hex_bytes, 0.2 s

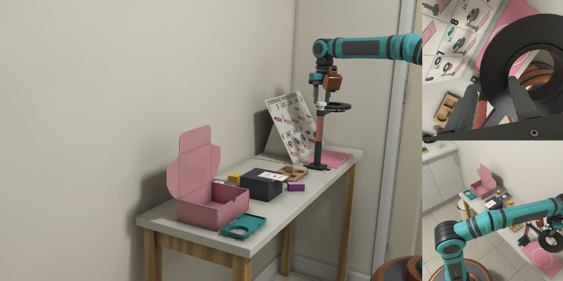R 483 295 1964, 0 100 -1, 98 0 22, 42. Camera 558, 0 24 97, 100 -2 0

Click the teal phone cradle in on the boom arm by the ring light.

8007FB7B58057FA80042D
